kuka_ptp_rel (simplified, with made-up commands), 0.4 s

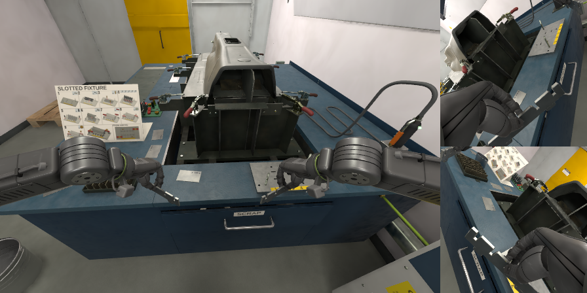R joints 98 72 -97 136 69 -58 41, 428 -185 937, 0 0 -100, 86 50 0, 0, tips 13 33 104, 20 45 105, 6 45 105, -8 36 47, -18 35 43. L joints 95 72 -94 136 69 -60 40, 427 183 938, 0 0 -100, -86 51 1, 0, tips 13 -33 104, 20 -45 105, 6 -44 105, -8 -36 47, -18 -35 43. Torso joints 648. Base. Head 0 40. Camera 138 0 1328, 76 0 -65, 0 -100 0

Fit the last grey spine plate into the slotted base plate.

R: PTP_REL {A1 0.03, A2 -0.01, A3 0.02, A4 0.11, A5 -0.04, A6 -0.08, A7 0.11}
R: SET_index({index_x 0.8, index_y 0.6, index_z 1.3})
L: PTP_REL {A1 0.01, A2 0.12, A3 0.01, A4 0.10, A5 0.01, A6 0.02, A7 -0.02}
SET_base({forward 28.2, left -111.7, turn_left 1.49})
